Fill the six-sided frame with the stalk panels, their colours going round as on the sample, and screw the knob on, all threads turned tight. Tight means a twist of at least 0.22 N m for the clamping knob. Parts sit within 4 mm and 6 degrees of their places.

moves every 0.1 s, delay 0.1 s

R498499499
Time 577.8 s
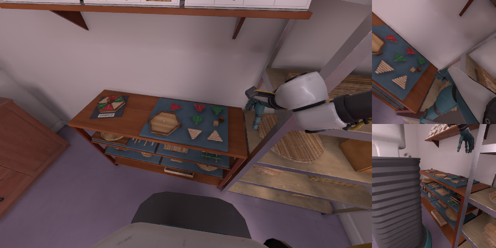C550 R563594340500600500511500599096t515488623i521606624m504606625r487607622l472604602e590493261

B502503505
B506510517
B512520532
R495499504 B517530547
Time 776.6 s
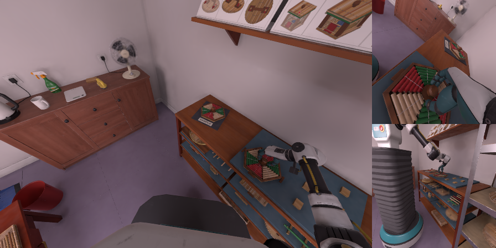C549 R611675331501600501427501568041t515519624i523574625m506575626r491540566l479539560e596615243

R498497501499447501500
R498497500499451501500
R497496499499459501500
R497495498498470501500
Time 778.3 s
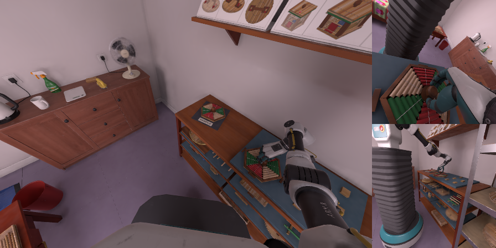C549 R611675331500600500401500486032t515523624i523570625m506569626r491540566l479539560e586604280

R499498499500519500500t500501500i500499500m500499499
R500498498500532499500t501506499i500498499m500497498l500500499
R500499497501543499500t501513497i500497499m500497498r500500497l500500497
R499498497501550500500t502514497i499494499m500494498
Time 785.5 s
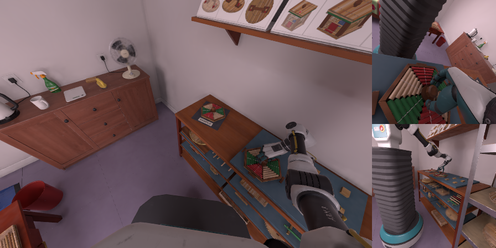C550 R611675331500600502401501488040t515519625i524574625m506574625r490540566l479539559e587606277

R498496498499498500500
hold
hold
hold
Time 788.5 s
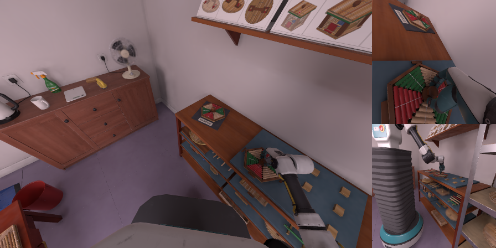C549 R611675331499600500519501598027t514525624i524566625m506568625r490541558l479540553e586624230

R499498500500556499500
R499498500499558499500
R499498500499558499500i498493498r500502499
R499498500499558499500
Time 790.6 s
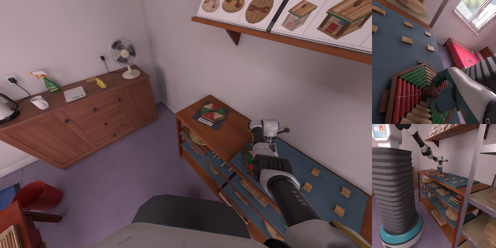C550 R611675330500600500511500401027t515525624i524566625m506568625r490543556l478542551e566606290

R498497499500490500500t500498500i500502500m500502500
R498498499500480500500t500496500i500504500m500504500
R499498499500465500500t500495500i500506500m500505500r500498502l500499502
R499499499500452499500i499506500r500499504l500499503
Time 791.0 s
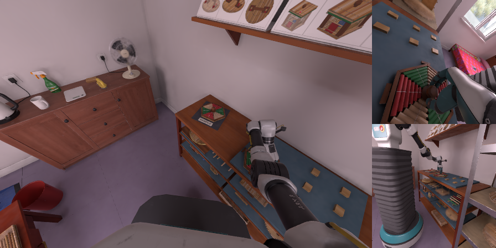C550 R611675331499600500529500404034t515522624i524570625m506571625r490543556l478542551e565610287

R499499498500443499500t500498500i499503500r500498507l501498506
R499499498500441499500l501499503
R500498498500441499500r500499503l501498503
R500498499500440500500r500500502l501499503
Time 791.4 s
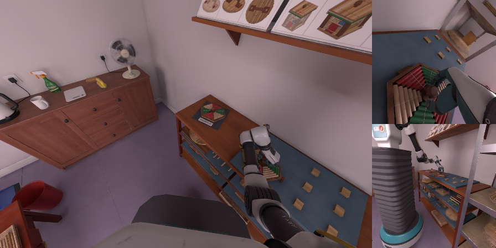C549 R611675331500600500588500452041t515519624i523574625m506574625r490541562l478540556e560625270

R500498499500439500500r500500502
R500498499501440500500l500500502
R499499499501440500500r500500502l500500501
R499499500501440500500l500500501
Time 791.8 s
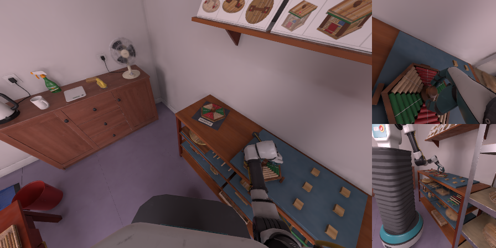C549 R611675331500600499595501533041t515519624i523574625m506574625r490541564l479539559e562632248

R499498500501441500500
R499498500501443500500
R499498500501447501500
R499499500501451501500
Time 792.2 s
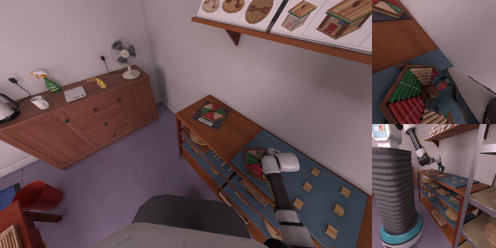C549 R611675331501600499542500591041t515519624i523574625m506574625r490541566l479539559e577629232

R500498501500453501500
R500498501500454501500
R500498501500455501500
R500498500500456501500
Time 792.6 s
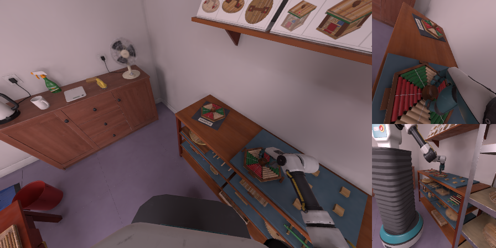C549 R611675331501600500478501598041t515519624i523574625m506574625r490541566l479539559e592619231

R500498500500454501500
R500497501499453502500
R500497501499451502500
R500497501499448501500
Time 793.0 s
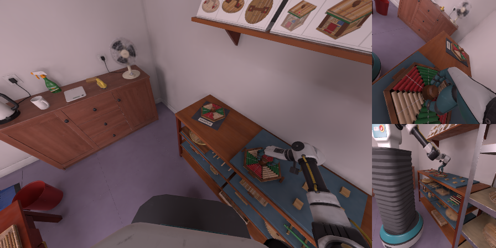C549 R611675331501600500425501566041t515519624i523574625m506574625r490541566l479539559e596615244

R498497500500450501500
R497497500499458501500
R497496499499471501500
R497496499499485501500
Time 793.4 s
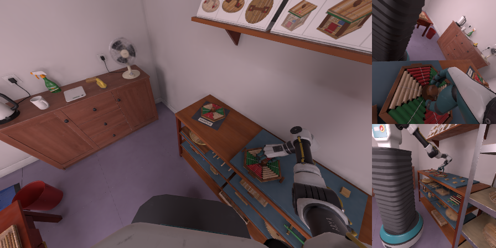C549 R611675331501600501400500509041t515519624i523574625m506574625r490541566l479539559e590610268

R498497498499495500500
hold
hold
hold
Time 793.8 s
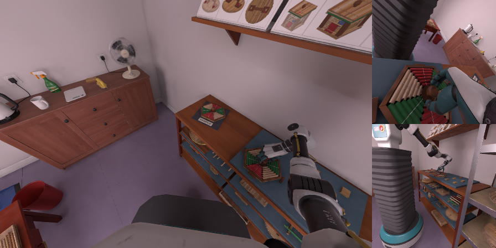C549 R611675331500600500400500501041t515519624i523574625m506574625r490541566l479539559e588607274

R498497499500501500500t500505500i500496500m500495500
R498497498i500495500
R499498497500502500500m500495500
R499498498500504500500t500504500i500495500m500495500
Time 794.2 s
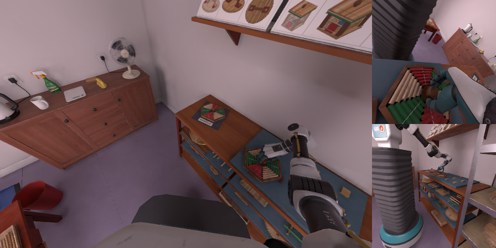C549 R611675331500600500400500501033t515523624i523570625m506570625r490541566l479539559e589608273

R499498498500510500500t500504500i500495500m500495500
R499498498500519500500t500499500m500500499
R500499498500533499500t501506499i500498500m500497499
R500499498500545500500t503518495i499493498m499491497r500500498l500500498
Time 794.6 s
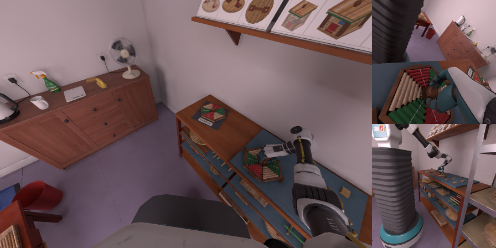C549 R611675330500600500402500520030t514523625i524567626m506569625r490541566l479539559e591610267

R499498499501551500500t504529490i498488496m499486495r500500497
R498498499501552500500t504530489i498486495m499484493l501500497
R498498500501550500500t503530489i498485495m500483493r500500497l501501497
R498498500501547500500r500500497
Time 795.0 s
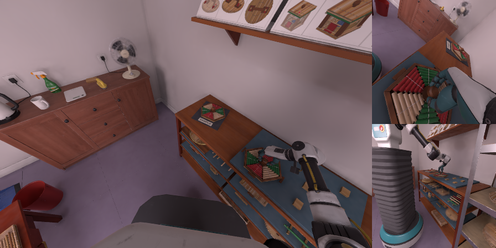C549 R611675330500600499437501578026t515527624i524566625m506568625r490541563l479539557e596615244

R498498500501545500500l500500498
R498498500501545500500r500500497l500500498
R499498500501545499500
R499498500501547499500r500501497l500501498
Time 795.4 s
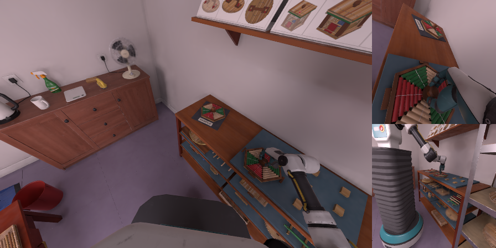C549 R611675330499600499494500600026t515527624i524566625m507568625r490541559l479540554e593619231

R499498500500549499500
R499498500500552499500
R500498500500551499500r499501498l500501498
R499498499500544499500
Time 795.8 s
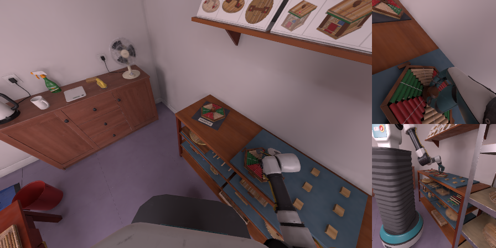C549 R611675331499600500557500582026t515527624i524566625m507568625r490542557l479541552e578628231

R499498499500535499500
R499499499499526499500t503526491i498487496m499484494r500501499
R499499499499520500500t504529489i497485495m499483493
R499498499500518500500t503525492i498487496m499485495
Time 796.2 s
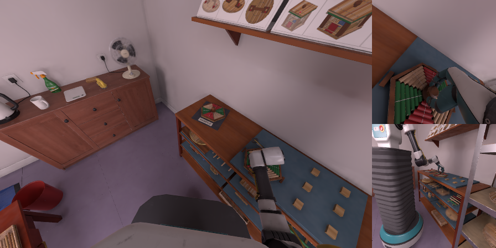C549 R611675331500600500588500548026t515527624i524566625m507568625r490543556l478541551e567633240

R499498498500517499500t503528491i498486496m499484494
R499498498499517499500t503529489i498485495m499483493
R499498499499517500500
R499498499500518500500
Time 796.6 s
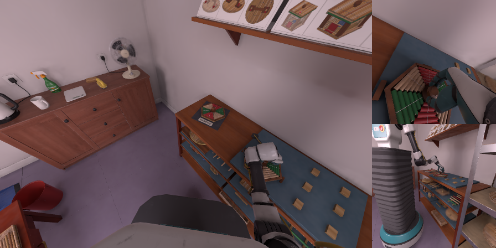C549 R611675330500600500597500526026t516527624i525567625m506568625r490543555l478541551e563633246

R499498498500517500500
R499498498500517500500
R499498498500517500500
R499498498499518500500
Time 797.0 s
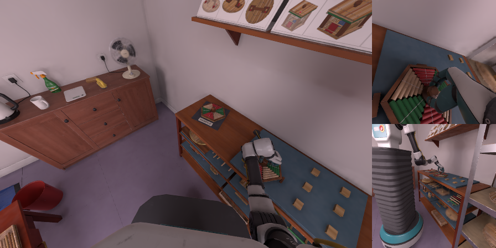C549 R611675330500600501600500500026t515527624i525566625m506568625r490543555l478541551e560632253

R498498498499517500500
R498498498500513500500
R498498498500508500500
R498498497500506500500
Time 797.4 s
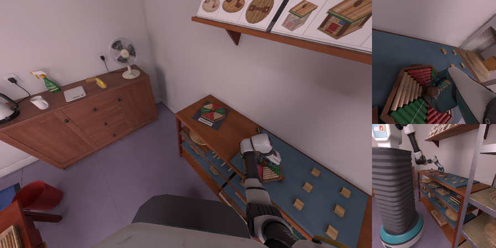C550 R611675330500600501599500483026t514527624i525566625m506569625r490543555l478541551e559631257

R498498497499506500500
R498498498499506500500
R498499498499506500500
R498499497500506500500t507529490i497485495m499482493
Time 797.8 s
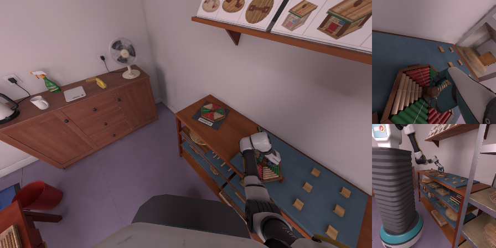C550 R611675331500600500597500476026t513527624i525566625m507569625r490543555l478541551e559630260

R498498497500507500500
R498498497500507500500
R498498497500506500500
R498499497500506500500
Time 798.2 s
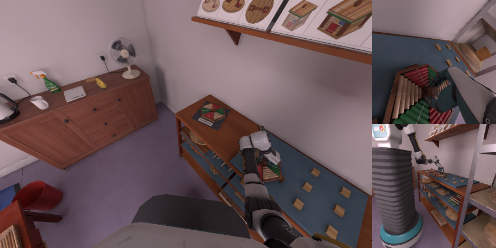C550 R611675330501600501595500468026t513527624i525566625m507569626r490543555l478541551e558629262

R498499498499507500500
R498499498499511501500
R498498497499514501500t508529489
R498498497500513500500
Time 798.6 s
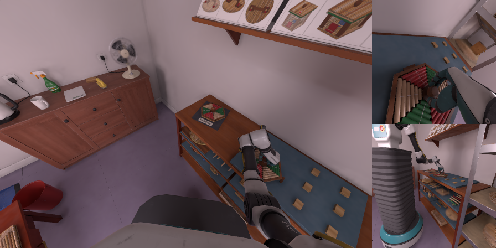C550 R611675331500600500590500457026t513527624i525566625m507569626r490543555l478541551e559628265

R499498499500495500500
R499498499500490500500
hold
hold
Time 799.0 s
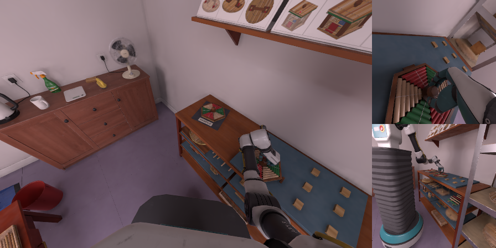C549 R611675331500600500591500459026t515527624i525566625m506568625r490543555l478541551e559628265

hold
R498498500500504500500t508530489i496484495
R498498499500507500500
R498498499500508500500
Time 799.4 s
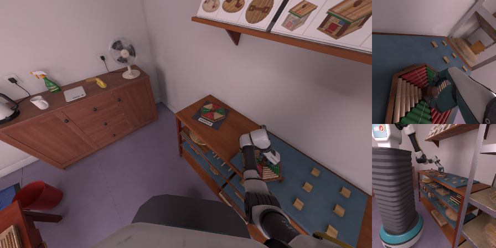C549 R611675331500600500590500457026t515527624i525566625m506568626r490543555l478541551e559628265

R498498499500509500500
R498498499500509500500
R498498499500509500500
R497498498500509500500
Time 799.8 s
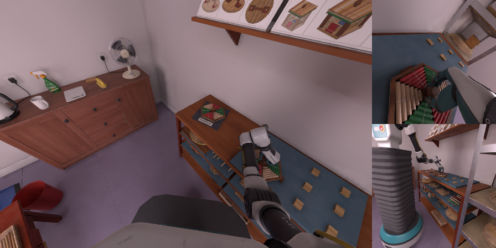C550 R611675331501600500585500447026t514527624i524565625m507569626r490543555l478541551e559626268

R497498498500509500500
hold
hold
hold
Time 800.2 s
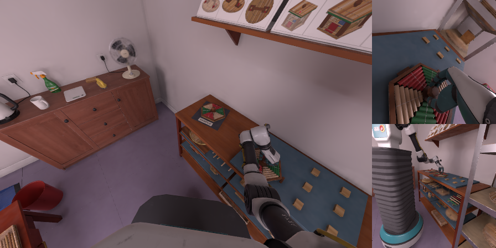C550 R611675331501600500580499441026t514527624i524565625m507569626r490543555l478541551e559625271

R499498499500500500500
Rt510530489i497485495m499481492
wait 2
R499498499500500500500
hold
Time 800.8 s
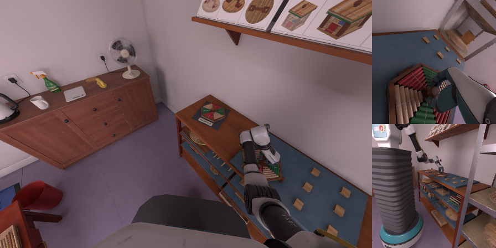C549 R612675331501600500581499441026t514527624i524565625m507569626r490543555l478541551e559624271

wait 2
Rt510529489i497486495m499482492
Rt505514496i499493498m499491497
Rt500499500i500501500m500500501
Rt500498500i500502500m500502500
